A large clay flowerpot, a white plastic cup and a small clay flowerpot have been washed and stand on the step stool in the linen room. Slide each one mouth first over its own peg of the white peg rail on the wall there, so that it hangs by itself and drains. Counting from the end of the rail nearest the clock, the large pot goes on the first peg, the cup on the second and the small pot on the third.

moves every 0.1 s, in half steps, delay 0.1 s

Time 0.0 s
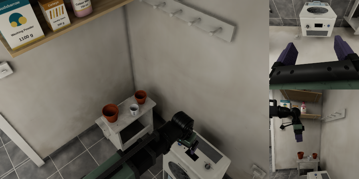C548 R535724368509599507422502562094e511676349

hold
B505500500
B517500500
B532500500
B545500500
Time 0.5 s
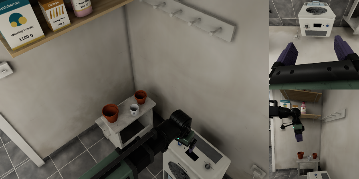C548 R532724372509599507422502562094e509676351

B552500500
B553500500
B547499500
B536499500
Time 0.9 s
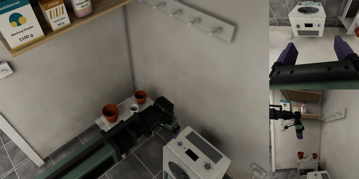C548 R515724392509599507422503562094e492676372

B521501500
hold
hold
hold
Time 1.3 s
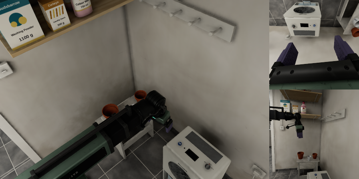C548 R512724396509599507422503562094e488676376

hold
hold
hold
R489500513499484496500
R477498526499466489500
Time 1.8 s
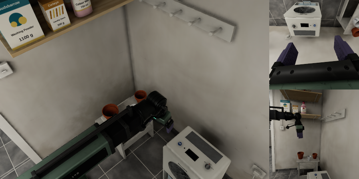C548 R512724396509599507421503561094e487676377

R468496534501454485500
R465496537499448483500
R462496540499444483500
R459494541500442481500
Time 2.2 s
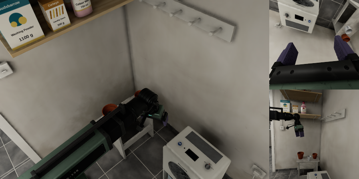C548 R506724402516598511406512533094e480676380

R457494541498440480500
R455492542496440480500
R455492542497442478500
R455492540499442479500
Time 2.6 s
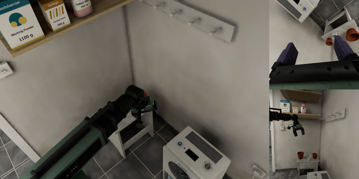C548 R496722412524595518404527488094e468676383

R455490540497442478500
R455490540497444478500
R453490541495444475500
R453488541495444475500
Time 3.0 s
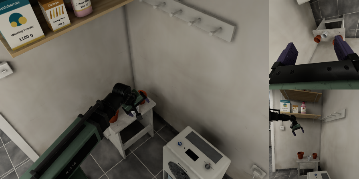C548 R485720422532590529429543444094e455676387

R451488541495444475500
R451486541496444473500
R450486543497444472500
R448486542495446471500
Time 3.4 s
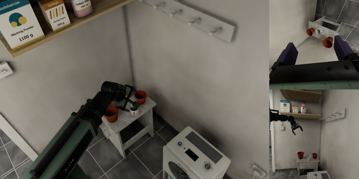C548 R473717431535585540470551419094e445676389

R446486541495446471500
R444484543497446470500
R444484543497448470500
R442484542496448467500
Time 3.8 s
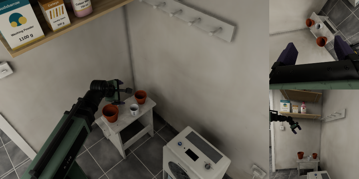C548 R463714439535579550512550414094e437676391

R440482541497448465500
R438482541499448466500
R434482539499448466500
R433482537499450464500
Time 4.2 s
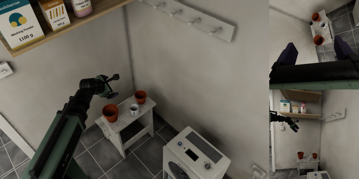C548 R447710450532570564561536430094e426676395

R434482535499454464500
R436482534501456466500
R444484528501462471500
R456488519501472477500
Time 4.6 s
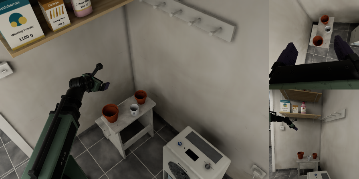C548 R433706457526563573589514456094e417676397

R476492509502484488500
R492496504
hold
hold
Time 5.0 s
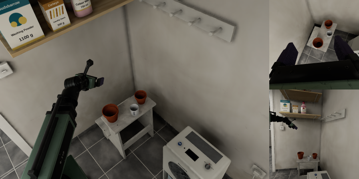C548 R428705459524560577594507466094e415676397

hold
R501506498
R500514500e500514500
R500524500e500524500
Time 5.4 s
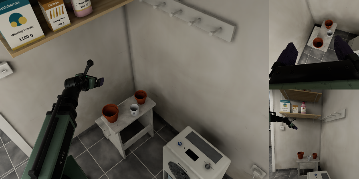C548 R428707459523560577594507466094e415677397

R500534500e500534500
R500542500e499540502
R500550500e501542503
R500558500e501544504
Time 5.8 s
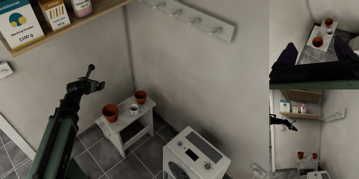C548 R428715459523560576594507466094e415686397

R500556500e501542504
R500550500e499542502
R500550500e500542500
R500550500e499542502
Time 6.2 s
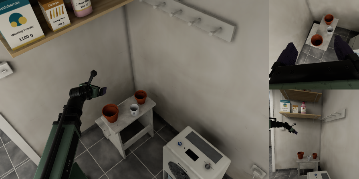C548 R428726459523561575594507465094e415696397

R500550500e500542500
R500550500e500542500
R500552500e501542503
R500552500e499542502
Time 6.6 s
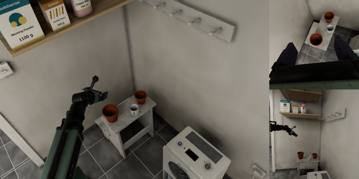C548 R428736459523562575594507465094e416706397

R500550500e499542502
R500548500e500542500
R500550500e500542500
R500550500e499542502
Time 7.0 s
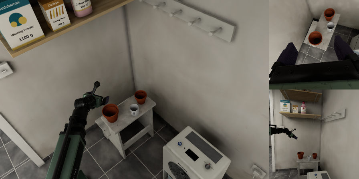C548 R428746459523561576594507465094e416716397

R500552500e499542502
R500552500e499542502
R500550500e499542502
R500548500e500542500
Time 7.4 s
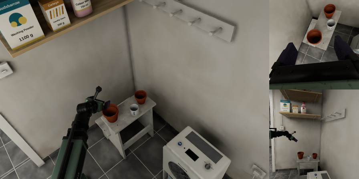C548 R428756459523561575594507465094e416726397

R500544500e499542497
R500534500e499540497
R500522500e499526497
R500510500e500510500
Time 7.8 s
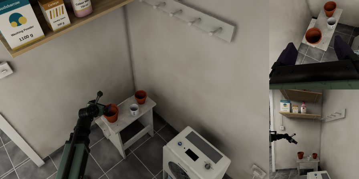C548 R428763459524560577594507466094e415733397

hold
hold
hold
R500506500e500506500
R500516500e500516500
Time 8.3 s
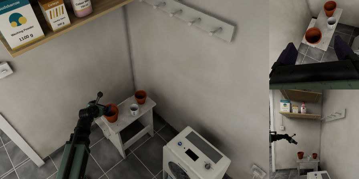C548 R428764459523560577594507466094e415735397

R500526500e500526500
R500536500e500534500
R500544500e499540502
R500552500e501544503
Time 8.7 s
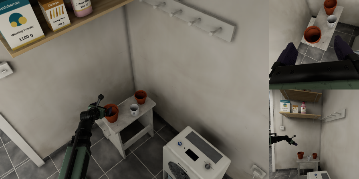C548 R428770459523560577594507466094e415740397

R500556500e501544504
R500554500e501542503
R500552500e499542502
R500550500e500542500
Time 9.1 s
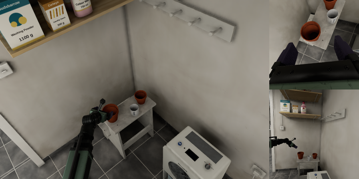C548 R428782459523562575594507465094e416752397

R500550500e500542500
R500548500e500542500
R500552500e499542502
R500552500e499542502
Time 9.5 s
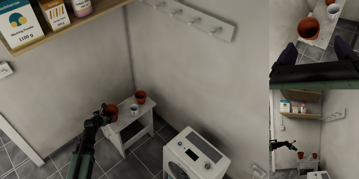C548 R428792459523561575594507465094e416762397

R500550500e500542500
R500550500e500542500
R500552500e499542502
R500550500e500542500
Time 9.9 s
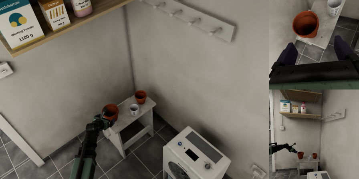C548 R428802459523562575594507465094e416772398

R500548500e500542500
R500550500e500542500
R500550500e500542500
R500550500e500542500
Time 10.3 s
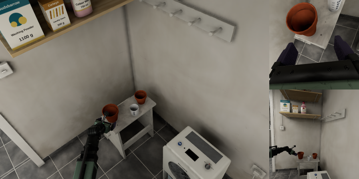C548 R428812459523561576594507465094e416782397

R500548500e500542500
R500542500e499542497
R500532500e499536496
R500520500e499522497
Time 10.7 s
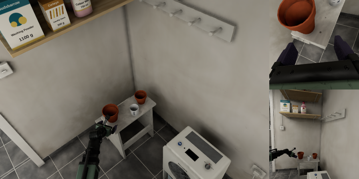C548 R428821459523560577594507466094e415792397

R500508500
hold
hold
hold
R506490506508500496460
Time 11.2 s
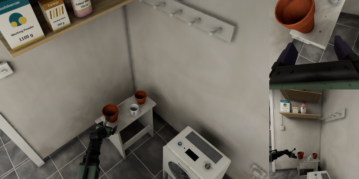C548 R428822459524560577594507466094e415793397

R513476517517498493460
R522464528524496491460
R530458537527494490460
R537456554528494490468
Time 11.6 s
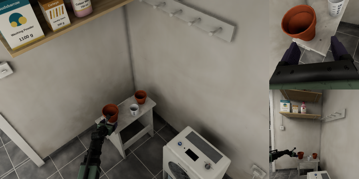C548 R432816464525548584595507469071e417793398

R540460570526494492500
R535472579516500495500
R524486580509506499500
R514498568502508501500
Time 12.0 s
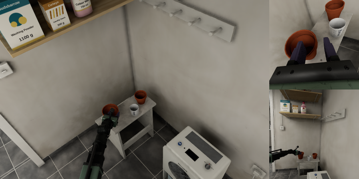C548 R439809479525534591596507471047e424793408

R507508551497508503500
R502506526
R501502509
hold
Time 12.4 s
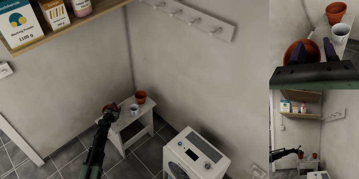C548 R441810488528536589594508467047e424793420

hold
R500520500488500504460
R500538500477500507460
R500540500477500507460
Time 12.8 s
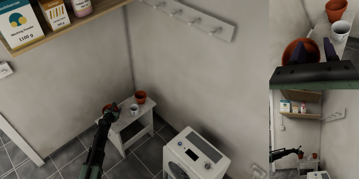C548 R441813489528542587594508467047e424793421

R498534499479500508500
R498522499486500504500
R500508500496500501468
hold
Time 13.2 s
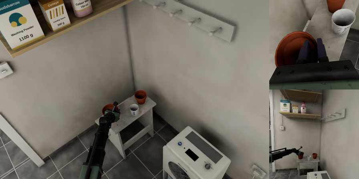C548 R441818488526553581594507466013e425793424

hold
hold
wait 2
R497488497508500496500
R494474494515500488500
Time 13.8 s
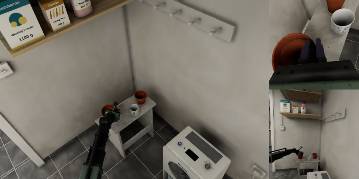C548 R441818488527551582594506466013e425793423

R492464491517502480500
R489464490513504475500
R486468491507506471500
R485474493502508467500
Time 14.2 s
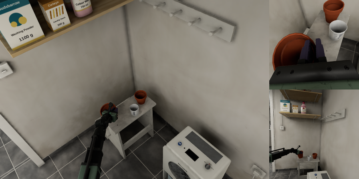C548 R438811486538537585592491463013e418792420

R485482495496510467500
R484484497494510468500
R483486501492510468500
R482488503489510469500
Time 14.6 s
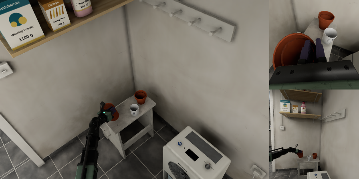C548 R435807485553530580584465458013e410793422

R484492503486512472500
R485496506482512473500
R487498508479512474500
R488500511478512476500
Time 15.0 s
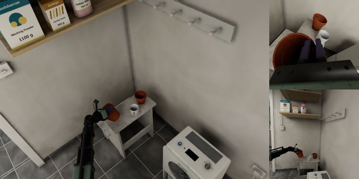C548 R432806486564528571572445457012e403793426

R488502511478510478500
R492504512475510479500
R493506515472512482500
R493508515471512486500
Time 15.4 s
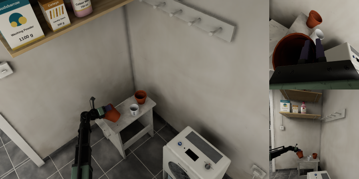C548 R430807489576529558555424465012e396793436

R495510515470510488500
R499512516468510489500
R501514517466510493500
R501516517466508495500
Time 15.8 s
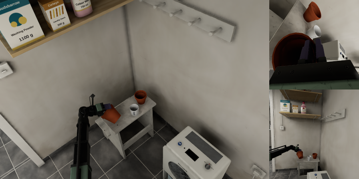C548 R429810493583535544546413482012e392793447

R503518516465508497500
R504520514466508499500
R506520515466506499500
R506520515466506501500
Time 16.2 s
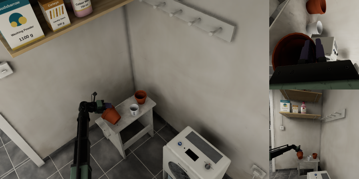C548 R430814496585544528545411503012e392793457

R507522511470504507500
R508522507477502511500
R507522504485502514500
R505518504489502513500
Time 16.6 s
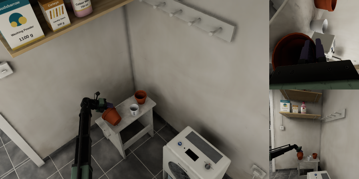C548 R432818498583553518550415517012e393793463

R502510501
hold
hold
hold
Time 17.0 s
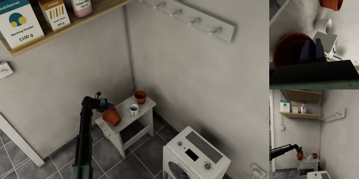C548 R432820498581557515554418520012e395793466

R502502501504500501540
R502502501504500501540
R502502501502500501540
R503502499502500501540
R503502499504498501540
R500500500502498501540
R498500499502500501540
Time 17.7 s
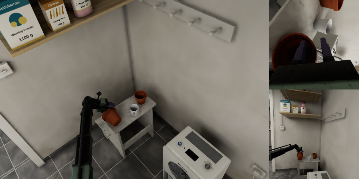C548 R432820498581557516554418520048e396793465

R500500500502500501540
R500500500500500500540
R500500500500500500528
hold
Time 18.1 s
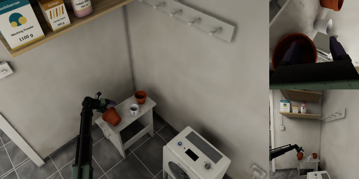C548 R432821498580557516554418519088e395793465

hold
hold
hold
R475488505501500492500
R449476508504500482500
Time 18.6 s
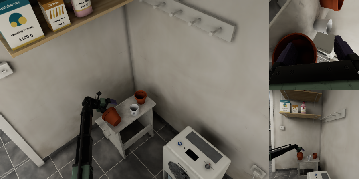C548 R430819498582555517552417519094e393793465

R435472506510496482500
R433474499518492485500
R445482488523486493500
R460490481527480502500
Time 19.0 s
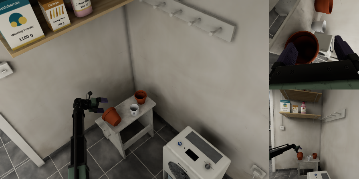C548 R416814498585544528543410511094e380793460

R470496477527478507500
R476498477526478511500
R480498477523476514500
R485496476523474514500
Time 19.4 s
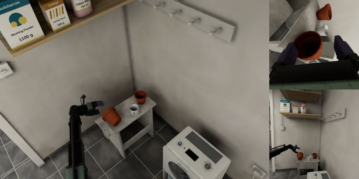C548 R411813493575543550549413501094e380793444

R489498477520474515500
R493500477520474517500
R497500476519474519500
R499500477517472518500
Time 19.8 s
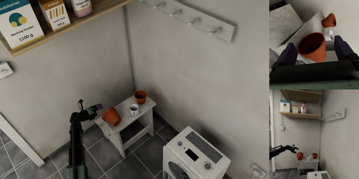C548 R409813488560542568558419499094e384792433

R503500478515472520500
R508500477512472521500
R511500478510472522500
R513500479508472521500
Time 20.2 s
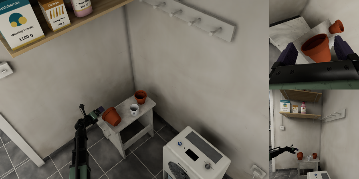C548 R410813483538541583570428504094e393793420

R516500478506472521500
R520500479503472522500
R523502480503472524500
R528502480501472523500
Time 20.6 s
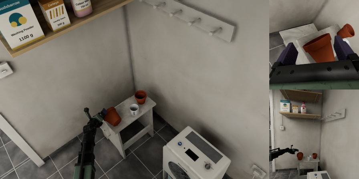C548 R414813478509542590580442519094e410793409

R532502481499472523500
R533502483496472524500
R535502484494472523500
R537504485492472523500
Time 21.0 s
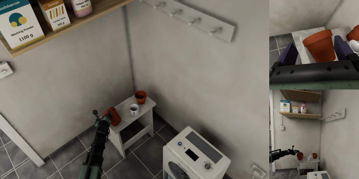C548 R420814475486543589583456535094e422793406

R539504485489472522500
R542506487487472521500
R546510490484474522500
R547512492480476521500
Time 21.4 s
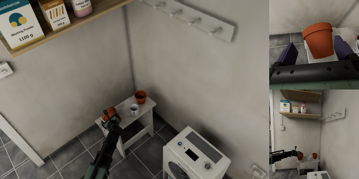C548 R429815471461546580579473555094e439792408

R549514493477480518500
R546514494476482515500
R539514498479486512500
R530512499482490509500
